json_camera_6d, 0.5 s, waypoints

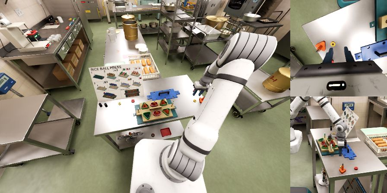R 422 -19 806, 0 62 78, -100 -3 2, 36. Camera 735, 0 -62 -78
{"arm": {"position": [0.422, -0.019, 0.806], "rotation": [-0.041, 0.780, -0.624, -0.999, -0.035, 0.023], "gripper": 0.036}}

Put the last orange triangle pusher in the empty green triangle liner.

{"arm": {"position": [0.514, -0.025, 0.821], "rotation": [-0.056, 0.779, -0.624, -0.998, -0.045, 0.034], "gripper": 0.036}}
